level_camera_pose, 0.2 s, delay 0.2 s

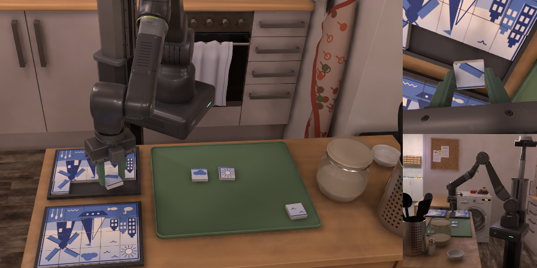R -179 771 829, -3 100 0, 84 3 54, 41. Base. Camera 825, 3 60 80, 100 -6 0
R455693457497600500584503554041 B500500500

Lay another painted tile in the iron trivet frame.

R436695458495600499598505517037
